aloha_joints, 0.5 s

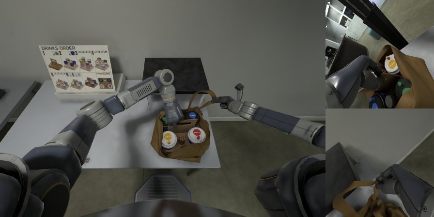R joints 70 78 -123 88 27 -18 144, 560 -309 164, 45 66 -61, 60 -72 -34, 0, tips 17 43 125, 24 51 125, 6 44 124, -10 43 56, -22 42 51. L joints 3 59 -69 63 92 -100 -119, 398 -54 193, 4 -22 -97, 99 15 0, 0, tips 13 -38 124, 25 -50 125, 7 -51 124, -10 -43 56, -22 -42 51. Torso joints 713. Base. Head 0 56. Camera 105 -3 762, 56 0 -83, 0 -100 0
[0.056, 1.036, -1.196, 1.091, 1.597, -1.738, -2.083, 0.00, 0.013, -0.038, 0.124, 0.025, -0.050, 0.125, 0.007, -0.051, 0.124, -0.010, -0.043, 0.056, -0.022, -0.042, 0.051, 1.215, 1.353, -2.155, 1.533, 0.474, -0.314, 2.509, 0.00, 0.017, 0.043, 0.125, 0.024, 0.051, 0.125, 0.006, 0.044, 0.124, -0.010, 0.043, 0.056, -0.022, 0.042, 0.051, 0.713, 0.000, 0.000, 0.000, 0.000, 0.977]

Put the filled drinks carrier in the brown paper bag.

[0.057, 1.029, -1.204, 1.086, 1.591, -1.738, -2.087, 0.00, 0.021, -0.077, 0.103, 0.018, -0.033, 0.116, 0.004, -0.033, 0.113, -0.010, -0.043, 0.056, -0.021, -0.041, 0.052, 1.221, 1.380, -2.143, 1.576, 0.492, -0.341, 2.510, 0.01, 0.021, 0.085, 0.101, 0.018, 0.031, 0.115, 0.003, 0.028, 0.112, -0.011, 0.043, 0.056, -0.021, 0.041, 0.052, 0.713, 0.000, 0.000, 0.000, -0.001, 0.977]
